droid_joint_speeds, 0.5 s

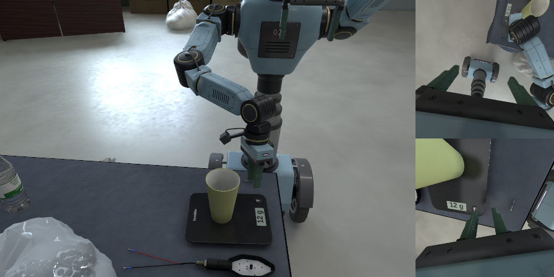R joints 75 15 -81 65 -112 79 -61, 583 -81 67, 18 3 -98, -92 -36 -18, 31. L joints 131 12 -102 76 129 -97 63, 421 25 427, 0 0 -100, 0 -100 0, 110. Torso joints 174. Camera 1198 -149 625, -82 -9 -57, -10 99 0

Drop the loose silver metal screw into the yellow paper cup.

[-0.05, 0.11, 0.06, 0.24, 0.13, 0.28, 0.66, 0.72, 0.00, 0.00, 0.00, 0.00, 0.00, 0.00, 0.00, 0.00, 0.000]
